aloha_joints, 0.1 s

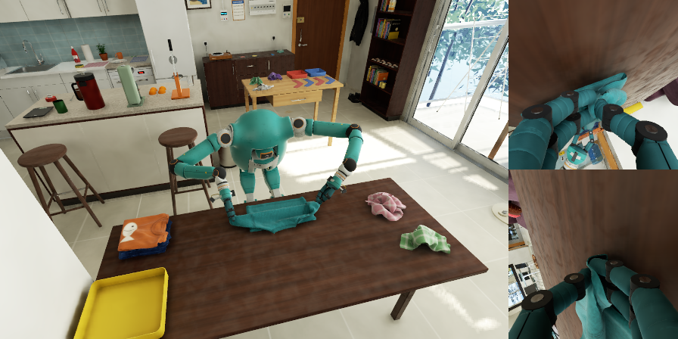R joints 54 77 -19 127 42 -65 -122, 591 -267 39, 76 13 -63, -64 -1 -77, 0, tips 0 -6 147, 12 4 148, -12 5 148. L joints 88 87 -60 101 -51 40 6, 588 187 49, 30 -73 -61, 90 1 43, 0, tips 0 7 146, 12 -5 146, -12 -3 148. Torso joints 314. Base. Camera 1502 -302 959, -81 14 -58, 20 98 -5
[1.538, 1.514, -1.053, 1.771, -0.885, 0.704, 0.100, 0.00, 0.000, 0.007, 0.146, 0.012, -0.005, 0.146, -0.012, -0.003, 0.148, 0.947, 1.348, -0.335, 2.221, 0.729, -1.136, -2.131, 0.00, 0.000, -0.006, 0.147, 0.012, 0.004, 0.148, -0.012, 0.005, 0.148, 0.314, 0.000, 0.000, 0.000]

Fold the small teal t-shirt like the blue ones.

[1.511, 1.525, -1.055, 1.800, -0.884, 0.677, 0.090, 0.00, 0.000, -0.005, 0.140, 0.012, 0.004, 0.142, -0.012, 0.008, 0.142, 0.942, 1.353, -0.343, 2.224, 0.759, -1.147, -2.132, 0.00, 0.000, 0.009, 0.140, 0.012, -0.009, 0.143, -0.012, -0.007, 0.142, 0.314, 0.000, 0.000, 0.000]
